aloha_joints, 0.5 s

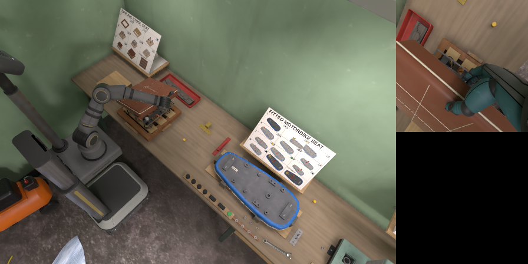R joints -15 40 -59 89 63 87 47, 514 -78 244, 25 89 -39, 0 -40 -92, 48, tips 16 13 105, 17 73 105, 3 72 105. Torso joints 556. Base. Camera -79 -826 1515, 41 29 -86, 67 -74 7
[-0.253, 0.700, -1.022, 1.548, 1.094, 1.516, 0.815, 0.59, 0.016, 0.013, 0.105, 0.017, 0.073, 0.105, 0.003, 0.072, 0.105, 0.556, 0.000, 0.000, 0.000]

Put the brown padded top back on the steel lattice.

[-0.013, 0.889, -0.873, 1.473, 1.269, 1.634, 0.681, 0.40, 0.010, 0.047, 0.094, 0.018, 0.050, 0.101, 0.004, 0.059, 0.103, 0.555, 0.000, 0.000, 0.000]
